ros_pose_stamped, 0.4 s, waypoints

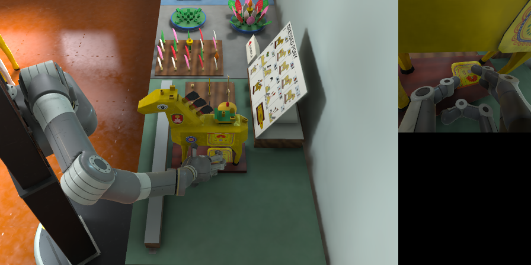R 495 -258 34, 77 33 -55, 53 -81 25, 41, tips 0 -22 174, 30 22 178, 0 43 178, -30 -25 119. Base. Camera -23 -949 1266, 35 52 -78, 82 -57 -1
pose: {position: {x: 0.4945, y: -0.2578, z: 0.0340}, orientation: {x: -0.825, y: -0.306, z: -0.474, w: 0.027}}
gripper: {position: 0.0413}
thumb: {thumb_x: 0.0000, thumb_y: -0.0218, thumb_z: 0.1740}
index: {index_x: 0.0303, index_y: 0.0223, index_z: 0.1784}
middle: {middle_x: 0.0000, middle_y: 0.0428, middle_z: 0.1779}
ring: {ring_x: -0.0303, ring_y: -0.0253, ring_z: 0.1193}
base: {forward: 0.0000, left: 0.0000, turn_left: 0.000}

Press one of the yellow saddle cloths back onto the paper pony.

pose: {position: {x: 0.4982, y: -0.2595, z: 0.0376}, orientation: {x: -0.825, y: -0.305, z: -0.475, w: 0.025}}
gripper: {position: 0.0244}
thumb: {thumb_x: 0.0000, thumb_y: -0.0138, thumb_z: 0.1771}
index: {index_x: 0.0303, index_y: 0.0220, index_z: 0.1780}
middle: {middle_x: 0.0000, middle_y: 0.0429, middle_z: 0.1778}
ring: {ring_x: -0.0303, ring_y: -0.0252, ring_z: 0.1185}
